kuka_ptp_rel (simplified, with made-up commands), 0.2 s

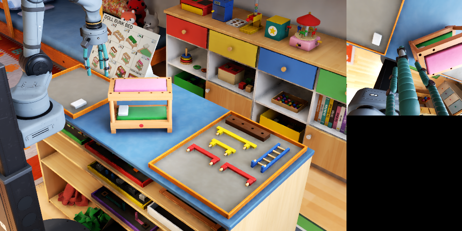R joints -46 59 1 122 -19 67 -98, 419 55 229, 1 -1 -100, 92 -38 1, 69. Torso joints 736. Base. Camera -576 -1314 1106, 61 57 -55, 69 -73 1

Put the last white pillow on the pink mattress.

PTP_REL {A1 -7.98, A2 3.76, A3 3.74, A4 2.77, A5 2.52, A6 -7.69, A7 1.49}
